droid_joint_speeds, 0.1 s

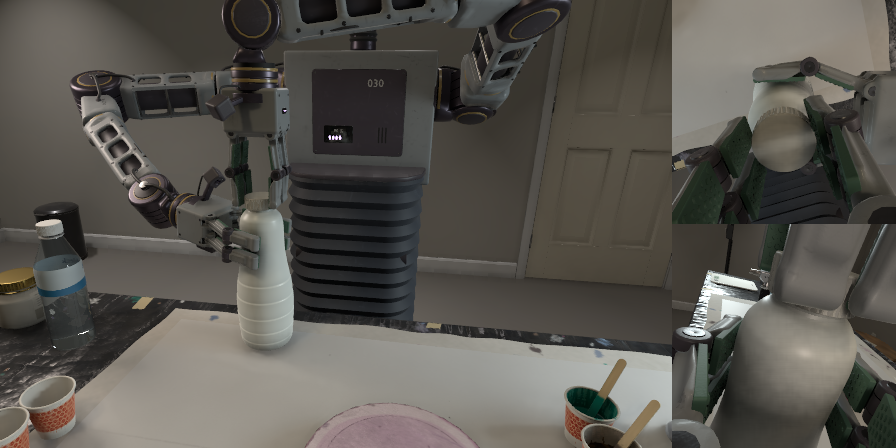R joints 90 70 -115 119 19 24 -126, 516 -94 178, 31 94 -14, 95 -31 -1, 70. L joints 118 7 -106 86 -62 80 69, 512 -102 255, 1 0 -100, -5 -100 0, 43. Torso joints 265. Camera 1095 102 415, -93 -14 -33, -16 99 1

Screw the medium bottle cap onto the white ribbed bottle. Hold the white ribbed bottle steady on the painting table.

[0.00, 0.00, 0.00, 0.00, 0.00, 0.00, 0.00, 0.50, -0.17, 0.03, 0.19, -0.02, -0.18, 0.14, -1.58, 0.73, 0.000]
